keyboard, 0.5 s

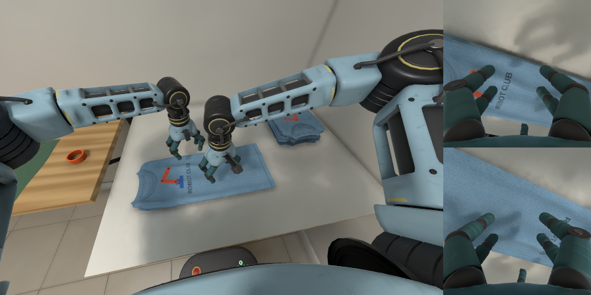R -4 422 253, 0 100 0, -83 0 -55, 64, tips 19 -40 131, 19 40 131, -19 40 131, -19 -39 131. L -124 425 342, 0 100 0, 87 1 50, 64, tips 19 40 131, 19 -40 131, -19 -40 131, -19 40 131. Base. Camera 1277, 0 77 64, 100 0 0

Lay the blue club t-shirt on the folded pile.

R> a28 f15 s27 e12 L> d25 f14 s2 e11
